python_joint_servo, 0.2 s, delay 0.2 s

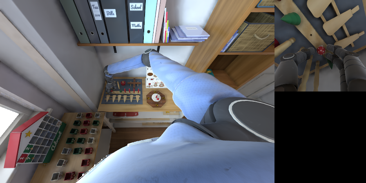R joints 74 14 -109 65 -52 -10 26, 899 -12 59, 17 8 -98, -44 90 0, 36, tips 0 -30 177, 15 29 178, -15 28 179. Torso joints 932. Base. Head -23 53. Camera 128 -33 979, 55 -23 -80, -39 -92 0
arm.servo_j([1.292, 0.247, -1.910, 1.141, -0.914, -0.173, 0.445])
arm.gripper.move(0.036)
arm.move_thumb(0.000, -0.030, 0.177)
arm.move_index(0.015, 0.029, 0.178)
arm.move_middle(-0.015, 0.028, 0.179)
torso.move(0.932)
base.move(0.000, 0.000, 0.000)
head.move(-0.403, 0.926)

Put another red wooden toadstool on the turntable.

arm.servo_j([1.290, 0.247, -1.911, 1.141, -0.912, -0.175, 0.444])
arm.gripper.move(0.024)
arm.move_thumb(0.000, -0.025, 0.177)
arm.move_index(0.015, 0.024, 0.178)
arm.move_middle(-0.015, 0.022, 0.178)
head.move(-0.401, 0.925)
